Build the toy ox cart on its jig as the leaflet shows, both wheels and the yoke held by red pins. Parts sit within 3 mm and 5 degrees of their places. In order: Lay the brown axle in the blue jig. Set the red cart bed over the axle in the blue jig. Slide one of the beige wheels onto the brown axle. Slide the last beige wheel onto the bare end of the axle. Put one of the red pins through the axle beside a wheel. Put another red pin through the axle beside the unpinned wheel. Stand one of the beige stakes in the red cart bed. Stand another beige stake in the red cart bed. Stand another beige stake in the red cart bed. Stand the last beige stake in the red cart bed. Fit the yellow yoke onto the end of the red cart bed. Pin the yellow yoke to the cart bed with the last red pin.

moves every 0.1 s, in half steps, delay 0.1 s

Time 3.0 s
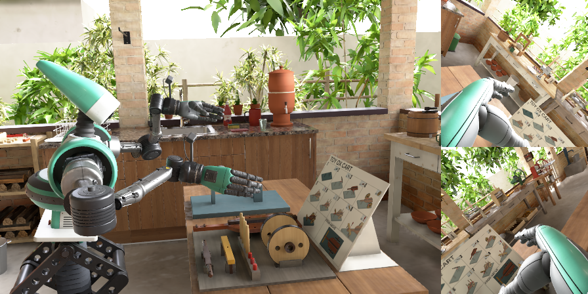C511 R516582532580535549555492417096t515488623i521606624m504606625r487607622l472604602e426573455 L491538619584526452451498413096t515512623i521394624m504394625r487393622l472396602e415582679

hold
Re500490500
R501496502 L500496500
hold
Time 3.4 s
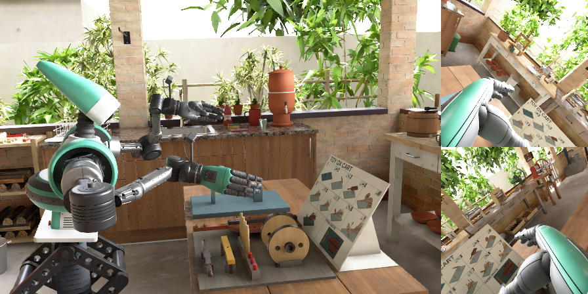C511 R516582532580535549555492417096t515488623i521606624m504606625r487607622l472604602e426572455 L491538619584526452451498413096t515512623i521394624m504394625r487393622l472396602e416582679

Re499492498
Re499484498 Le498500501
hold
hold
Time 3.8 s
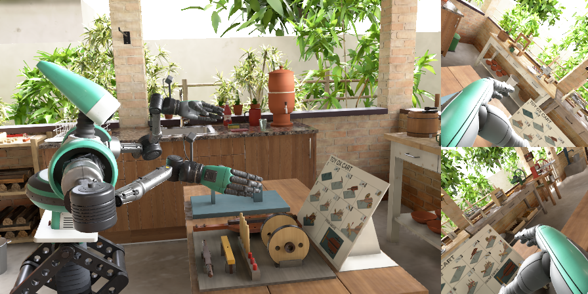C511 R516582533580535549555492417096t515488623i521606624m504606625r487607622l472604602e427571455 L491538619584526452451498413096t515512623i521394624m504394625r487393622l472396602e416582679

hold
hold
hold
hold
R498490501e497494499 L497490499e508512483
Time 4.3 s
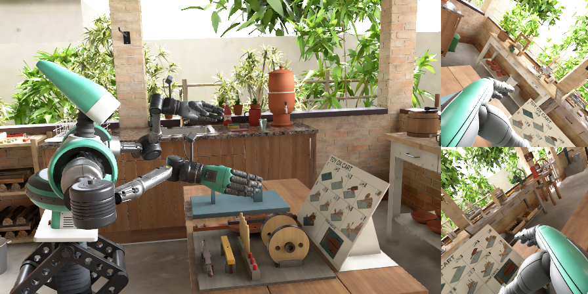C511 R516582532580535549555492417096t515488623i521606624m504606625r487607622l472604602e427570455 L491538619584526452451498413096t515512623i521394624m504394625r487393622l472396602e416582679

R497474499e496482500 L495474498e517524458
R497454499e496472500 L494454496501500497500e519522437
R497444499e496472500 L497444497e517512427
R497442499e496476502 L499442498e513502425
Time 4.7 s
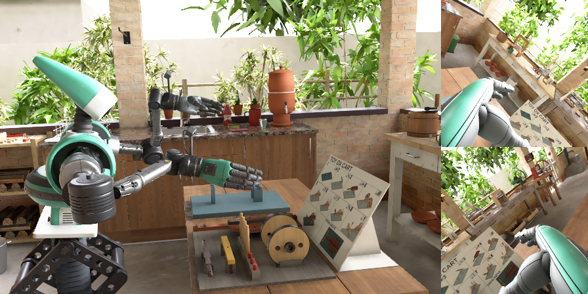C511 R516574532580534549555492417096t515488623i521606624m504606625r487607622l472604602e426566455 L490530618584525452451499413096t515512623i521394624m504394625r487393622l472396602e419585668

R500450500500500500500e496480502 L500450500e507496430
R502456499e497486503 L502458499e502494434
R503464501e496496506 L504466500498500501500e498498431
R502478499e495512509 L504478500e492506427
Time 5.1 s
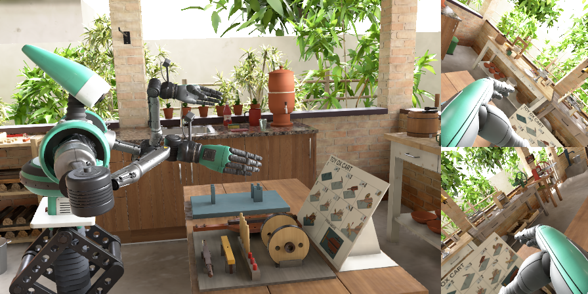C511 R516565532580535550555492417096t515488623i521606624m504606625r487607622l472604602e425563456 L490521619584525452451498413096t515512623i521394624m504394625r487393622l472396602e420584654

R502494499e495528509 L504492500e493514438
Re496524506 L502502499e498514464
hold
R501496502500500500500
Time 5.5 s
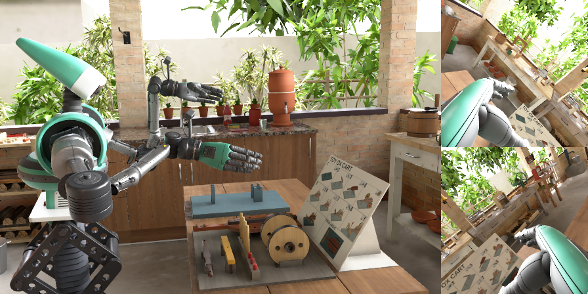C511 R516565532580535550555492417096t515488623i521606624m504606625r487607622l472604602e425567457 L491520618584526452451498413096t515512623i521394624m504394625r487393622l472396602e419587646

L498496501500500500500
hold
Re499524507
Re496554517 L500498500
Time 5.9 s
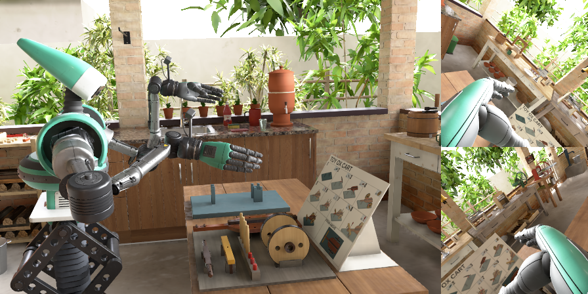C511 R516564532580535550555492417096t515488623i521606624m504606625r487607622l472604602e425568457 L491520619584526452451498413096t515512623i521394624m504394625r487393622l472396602e419587646

Re494580527
R501500497e492590536
Re491592545
R499500498e491590554
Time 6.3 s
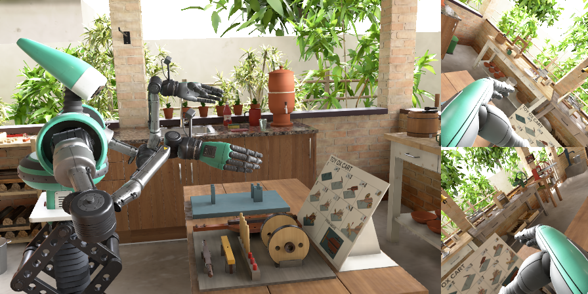C511 R516564532579535550556492417096t515488623i521606624m504606625r487607622l472604602e423585464 L491520619584526452451498413096t515512623i521394624m504394625r487393622l472396602e419587646

Re491588560
Re491584569
R500500500e490578576
R500500500500502500500e489570581
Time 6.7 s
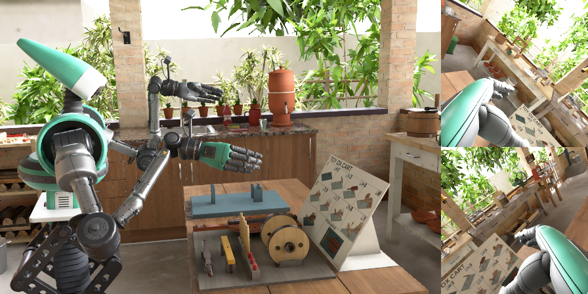C511 R516564532579535550556492417096t515488623i521606624m504606625r487607622l472604602e421602477 L491520619584526452451498413096t515512623i521394624m504394625r487393622l472396602e419586646

Re490564587
Re488558592
R500500500e487552597
Re488544599
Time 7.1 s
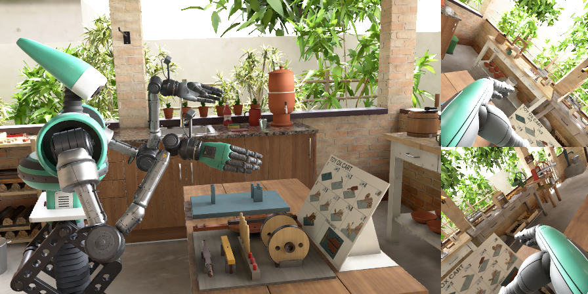C511 R516564532580535549555492417096t515488623i521606624m504606625r487607622l472604602e418613495 L491520619584526452451498413096t515512623i521394624m504394625r487393622l472396602e419586646

R500500500500500500500e487536601
R498500501e486526604
Re487518597
hold
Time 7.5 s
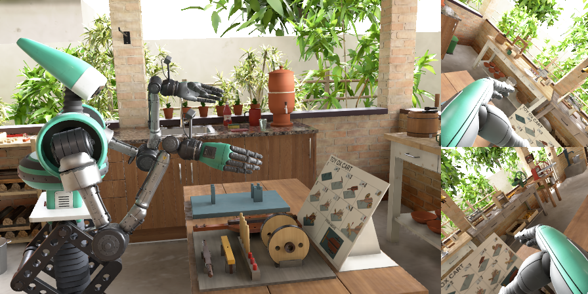C511 R516564532580535549555492417096t515488623i521606624m504606625r487607622l472604602e416619515 L491520619584526452451498413096t515512623i521394624m504394625r487393622l472396602e419587646

R500500500
hold
hold
hold
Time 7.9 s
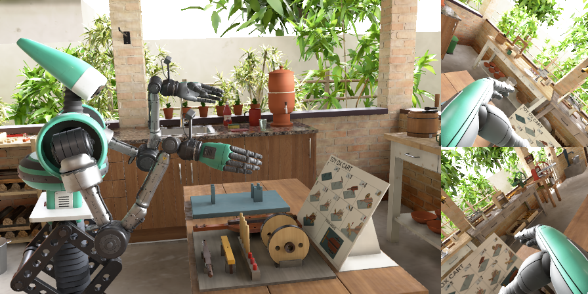C511 R516564532580535549555492417096t515488623i521606624m504606625r487607622l472604602e415620517 L491520619584526452451498413096t515512623i521394624m504394625r487393622l472396602e419587646

hold
B500500496
B500501487
B501502475
B501504464
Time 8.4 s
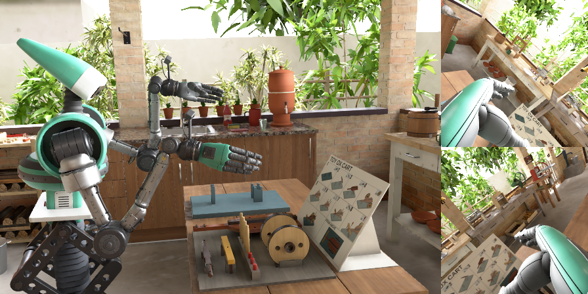C511 R515564529581535547553492416096t515488623i521606624m504606625r487607622l472604602e414620516 L492520616583526450449498414096t515512623i521394624m504394625r487393622l472396602e422587645

B501505453
B501505443
B502506435
B502506428
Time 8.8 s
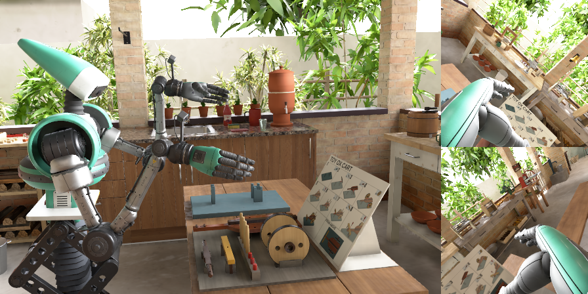C511 R508564512587535536541492409096t515488623i521606624m504606625r487607622l472604602e405620512 L497520601575526439438498422096t515512623i521394624m504394625r487393622l472396602e432587638

B502507422
B502507417
B503508414
B503508413
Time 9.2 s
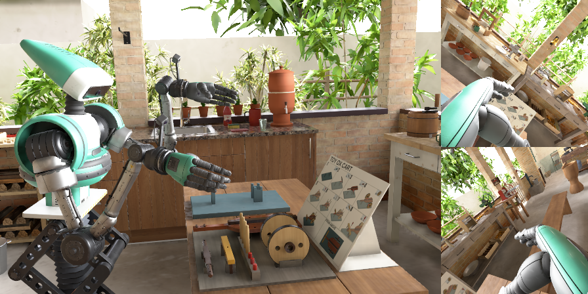C511 R492564485592535516520492402096t515488623i521606624m504606625r487607622l472604602e391620508 L500520575560526424422498437096t515512623i521394624m504394625r487393622l472396602e446587625

B503508414
B502508416
B502507420
B502506425
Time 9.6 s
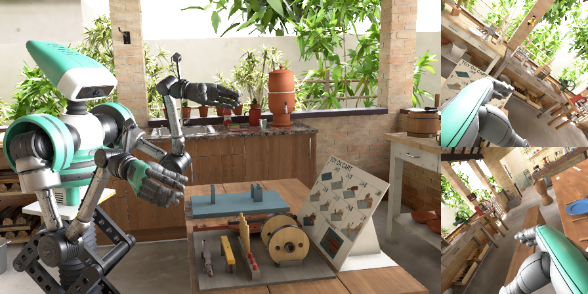C511 R469564461594535494497492400096t515488623i521606624m504606625r487607622l472604602e376620507 L498520546541526412410498457096t515512623i521394624m504394625r487393622l472396602e456587608

B502506432
B502506440
B501505450
B501503460
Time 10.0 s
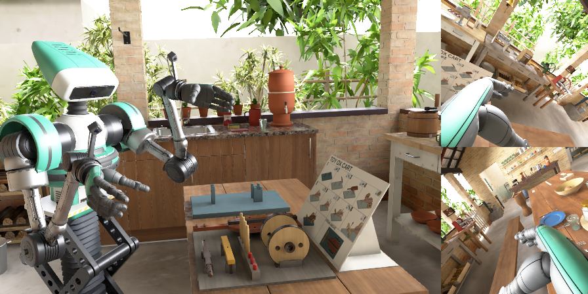C511 R447564447591535477479492403096t515488623i521606624m504606625r487607622l472604602e365620509 L491520525524526406403498475096t515512623i521394624m504394625r487393622l472396602e461587595

B500502471
B500502483
hold
hold
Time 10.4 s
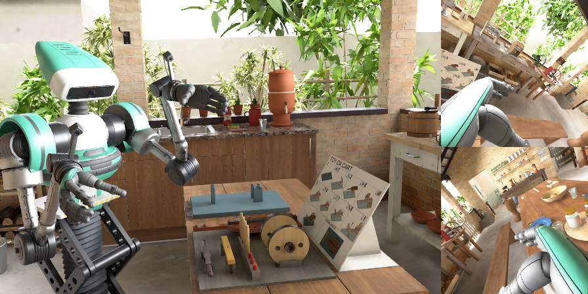C511 R437564442589535471472492404096t515488623i521606624m504606625r487607622l472604602e361620510 L487520517517526405402498482096t515512623i521394624m504394625r487393622l472396602e463587590

hold
hold
hold
hold
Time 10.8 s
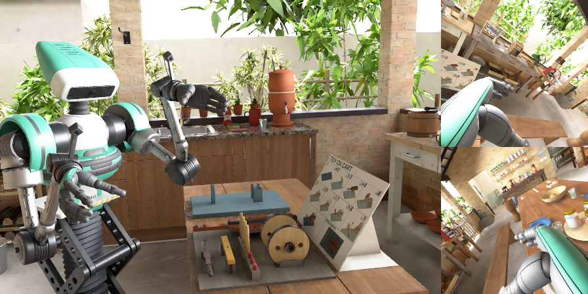C511 R438564443589535471472492404096t515488623i521606624m504606625r487607622l472604602e361620510 L488520518517526405402498482096t515512623i521394624m504394625r487393622l472396602e463587590

hold
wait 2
Li501500500m501500500r500516501l500505502
Li502500500r500543492l502529507
Lm502500500r502563465l506558492
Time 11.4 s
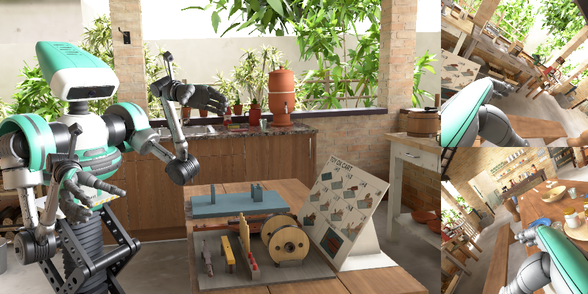C511 R438564443589535471472492404096t515488623i521606624m504606625r487607622l472604602e361620510 L488520518517526405402498482096t515512623i522394624m504394625r487402622l472399604e463587590

Li502500500r503550448l507559464
Lr503524456l505535455
Lr501504478l501508466
Ll500500485
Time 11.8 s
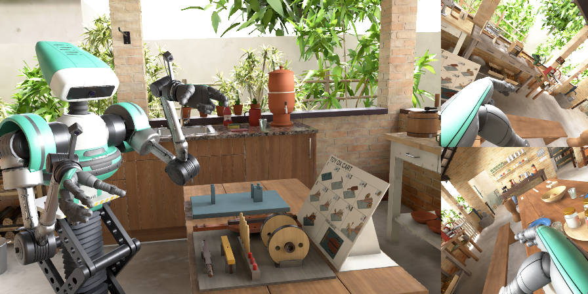C511 R438564443589535471472492404096t515488623i521606624m504606625r487607622l472604602e361620510 L488520518517526405402498482096t515512623i524395624m506394625r490460572l479462569e463587590

Lt500499500i500504501m500502500r500499496l500500494
L502512504t500493501i500510501m500507500e507506517
L503528507t500489501i500514501m500512500e515512539
L506556515504500500500t500485501i500512500m500512500r500500499e522520571
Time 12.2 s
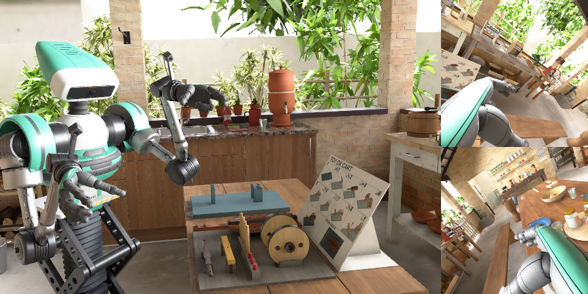C511 R438564443589535471472492404096t515488623i521606624m504606625r487607622l472604602e361620510 L488521518517526405402498481093t515508624i524402626m506398625r490459567l478461560e464588594

L506576519506500499500t500487500i500511500m500512500e511532580
L505596522512500502500t500488500i500511500m500512500e489552570
L502604521516500502500t500486500i500512500m500512500e473560558
L501608517522502499500t500486500i500511500m500512500
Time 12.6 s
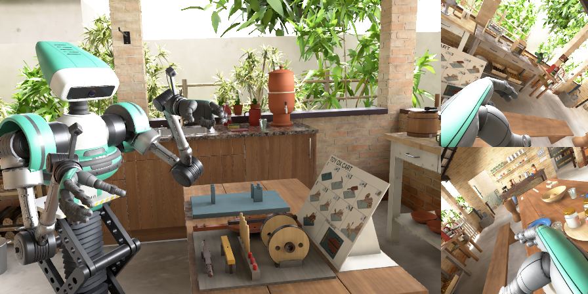C511 R438564443589535471472492404096t515488623i521606624m504606625r487607622l472604602e361620510 L489537522517531406402498481062t515492624i524417626m506414625r490460566l478461560e463597608

L500608515526502500500t500489500i500512500m500512500
L501610517530500500500t500491500i500505500m500512500
L499608518530500500500t500498500i500506500m500505500e484522555
L498608516532500499500t500498500m500504500e487516551
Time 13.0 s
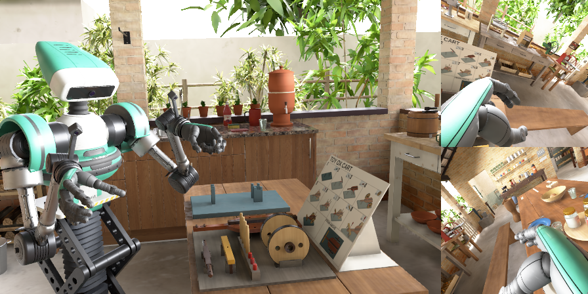C511 R438564443589535471472492404096t515488623i521606624m504606625r487607622l472604602e361620510 L489560525517547414402502481035t515479624i524428626m506428625r490460566l478461560e458604619

L495608513533500501500i500501500m500501500e489512544
L494610511535500500500t500492499i499504499m500505499r500500499l501500499e489510535
L494610511537500499500t500499500i500501500m500501500r499500500l501500500e489508531
L492608512538500501500t500496499i500503499m500502499e492506521
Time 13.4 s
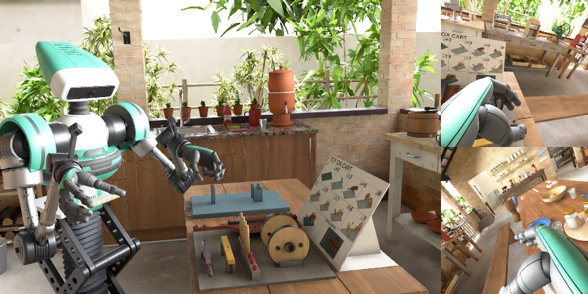C511 R438564443589535471472492404096t515488623i521606624m504606625r487607622l472604602e361620510 L488582528517565426402506483028t515475624i523432625m506432625r490460566l479461559e456606627

L491606510539500500500t500501500i500499500m500499500e493504514
L491610508538500501500i500499500e491506508
L491610508535500500500r501500500e490506507
L491606508528500499500e487510510
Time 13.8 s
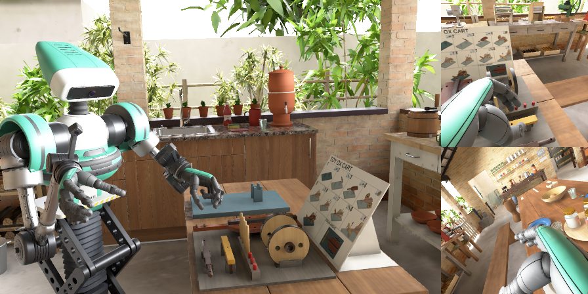C511 R438564443589535471472492404096t515488623i521606624m504606625r487607622l472604602e361620510 L487605531517582446402510485028t515475624i523432625m506432625r489460566l479461560e454607630

L491600510522500499500e486510513
L492586508513500501500
L496566506507500501500
L497538503
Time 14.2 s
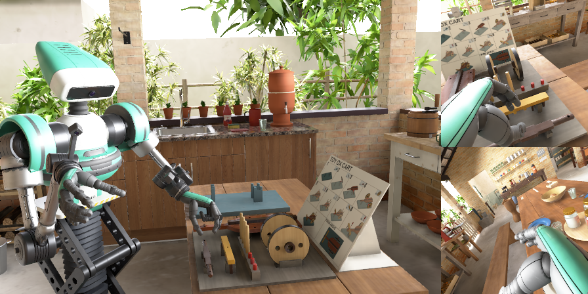C511 R438564443589535471472492404096t515488623i521606624m504606625r487607622l472604602e361620510 L485624533517589457402512486029t515475624i523432625m506431625r490460566l479461560e451609633

L499516503502500499500
hold
hold
hold
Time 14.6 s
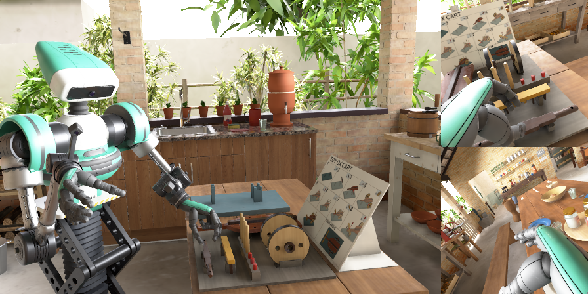C511 R438564443589535471472492404096t515488623i521606624m504606625r487607622l472604602e361620510 L485628533517589458402512486029t515475624i523432625m506431625r491460566l479461560e450610633

hold
L500498500
L500496500
hold
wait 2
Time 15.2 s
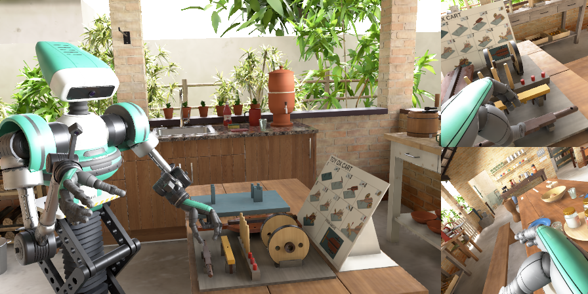C511 R438564443589535471472492404096t515488623i521606624m504606625r487607622l472604602e361620510 L485627533517589458402512486029t515475624i523432625m506431625r491460566l479461560e450610633

L499516492498500501500
L496532486
L495542483497500499500
L496542486497500499500
L497540493
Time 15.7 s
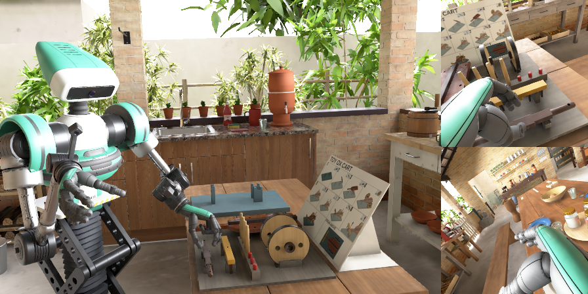C511 R438564443589535471472492404096t515488623i521606624m504606625r487607622l472604602e361620510 L484633530517589457402512486029t515475624i523432625m506431625r491460566l479461560e448611632

L497536497e497500503
L497524499
L502512499
L500504500
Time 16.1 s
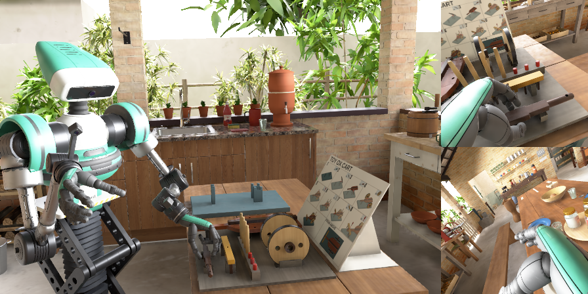C511 R438564443589535471472492404096t515488623i521606624m504606625r487607622l472604602e361619510 L484640530517588457402512486029t515475624i523432625m506431625r491460566l479461560e447612632

hold
Lt500499500i500502500m500502500
Lt500496500i500504500m500504500
Li500504500
Li500505500m500504500
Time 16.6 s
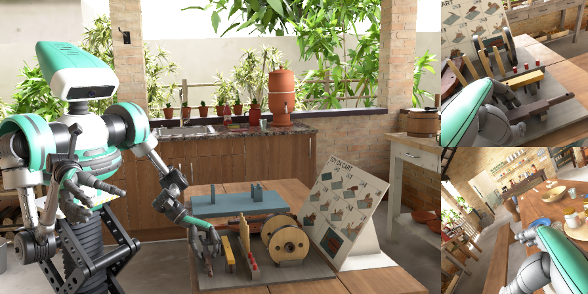C511 R438564443589535471472492404096t515488623i521606624m504606625r487607622l472604602e361619510 L484640530517588457402512486024t515473624i524434625m506434625r491460566l479461560e447612632

Lt500497500i500505500m500504500
Li501500500m500504500
Lt500502500i500499500m500504500
Lt500496499i499503499m500501499
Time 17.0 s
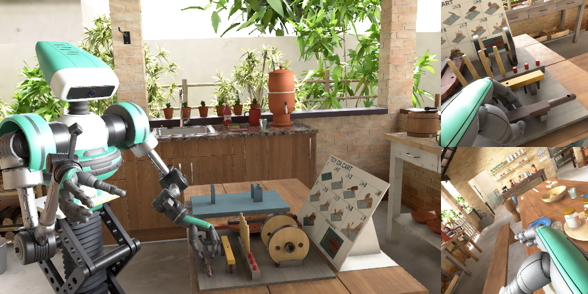C511 R438564443589535471472492404096t515488623i521606624m504606625r487607622l472604602e361619510 L484640530517588457402512486020t515472624i524436626m506437625r491460566l479461560e447612632

Lt501489497i499507498m500503498r500500497l500500498
Lt501482495i499510497m500505497l500500497
Lm500506497l501500497
Lm500507498r499500497l501499497
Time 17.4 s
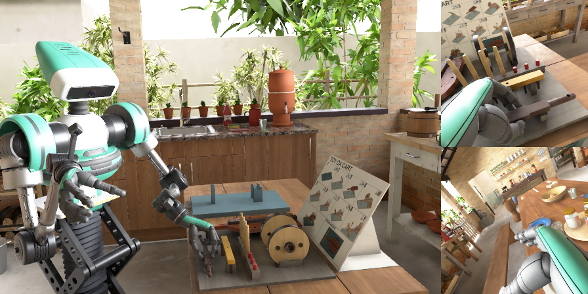C511 R438564443589535471472492404096t515488623i521606624m504606625r487607622l472604602e361619510 L484640530517588457402512486018t515470624i524438625m506438625r491460564l479461557e447612632

hold
Lr500500497l500500498
Lr500500497l500500498
hold
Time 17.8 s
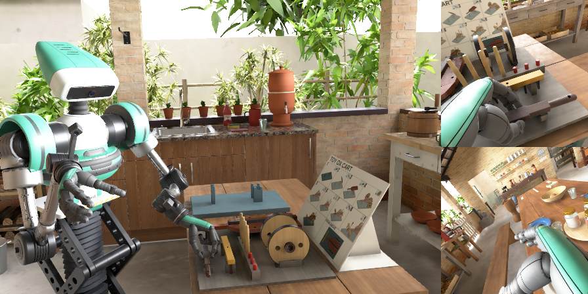C511 R438564443589535471472492404096t515488623i521606624m504606625r487607622l472604602e361619510 L484640530517588457402512486017t515470624i524438625m506438625r490460561l479460555e447612632

L500490500m499507497r500499497l500499498
L500472500
L503448501
L503428503t502484495r500499498l500499499
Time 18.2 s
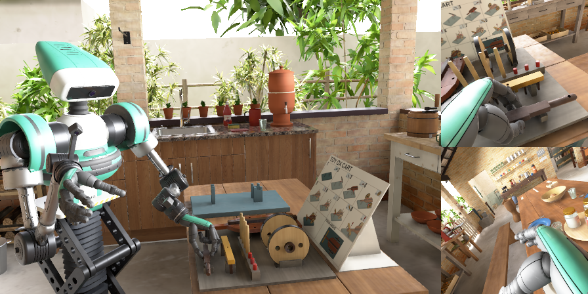C511 R438564443589535471472492404096t515488623i521606624m504606625r487607622l472604602e361620510 L484637530517589457402512486017t515470624i524438625m506438625r490459558l479460553e448611632

L510410509
L516396517e531478495
L526392530r499499499l500499499e538472501
L534394542e537470510
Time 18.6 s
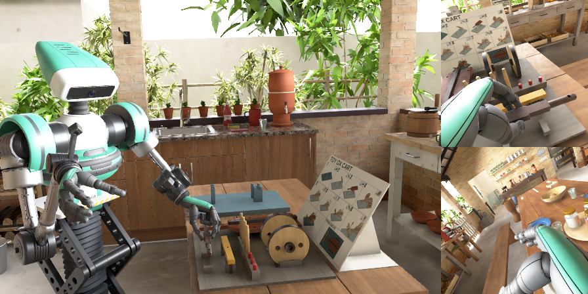C511 R438564443589535471472492404096t515488623i521606624m504606625r487607622l472604602e361619510 L486618532517588456402512486017t515470624i524438625m506438625r490458556l478459552e453607631

L540402552e531472521
L544408562e529468531
L544418572500498500500e524468544
L547428582
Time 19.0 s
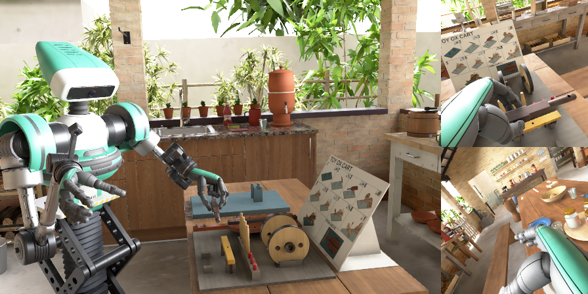C511 R438564443589535471472492404096t515488623i521606624m504606625r487607622l472604602e361620510 L494599543517588457402512486017t515470624i524438625m506438625r490458556l478458551e459601637

L548438590
L547450598
L545462603
L542472608500498500500
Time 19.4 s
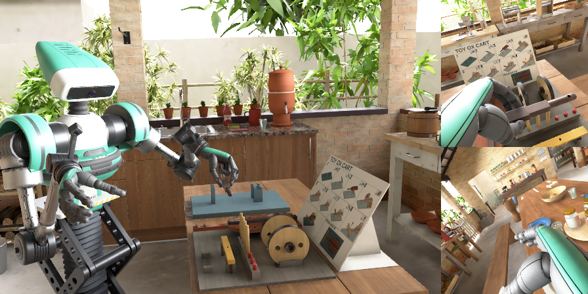C511 R438564443589535471472492404096t515488623i521606624m504606625r487607622l472604602e361620510 L503588562517588457402512485017t515470624i524438625m506438625r490458556l478458551e459595652

L540480611
L536488613
L533496612
L531504613500498500500
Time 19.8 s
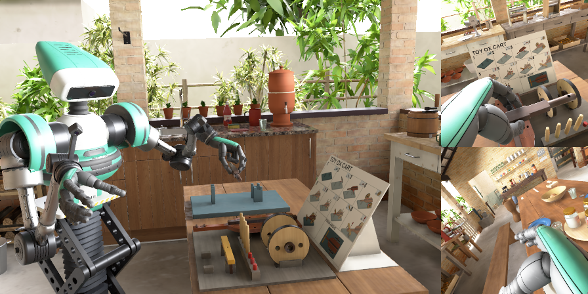C511 R438564443589535471472492404096t515488623i521606624m504606625r487607622l472604602e361620510 L511585584517588457402512485017t515470624i524438625m506438625r490458556l478458551e448592669

L532510615t503484495r500499500
L530518615
L528522614
L525528613
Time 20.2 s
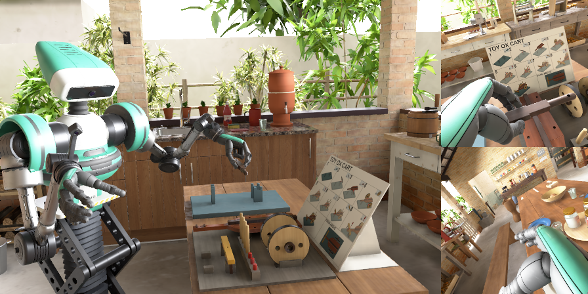C511 R438564443589535471472492404096t515488623i521606624m504606625r487607622l472604602e361620510 L516587606517588457402512485017t516470624i524438625m506438625r490457556l478458551e433599673

L527532613
L526536611
L525540609502498499500
L525544607
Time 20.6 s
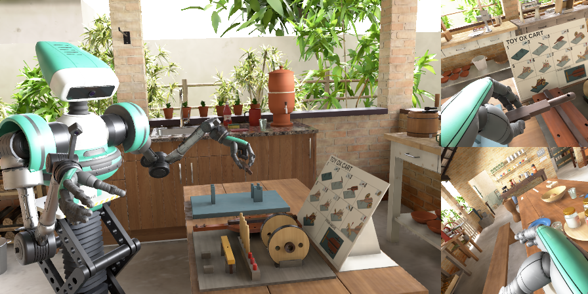C511 R438564443589535471472492404096t515488623i521606624m504606625r487607622l472604602e361620510 L521594629518589457402512484017t516470624i524438625m506438625r490457556l478458551e422603673

L526548604500498500500
L527548602500498500500
L528552601e490496507
L528556599502498499500
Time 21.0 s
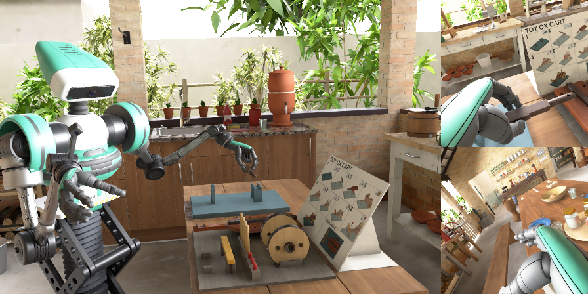C511 R438564443589535471472492404096t515488623i521606624m504606625r487607622l472604602e361620510 L527604650518589457402512484017t516470624i524438625m506438625r490457556l478458551e419603673

L528560595
L528562586
L526560569
L518554547
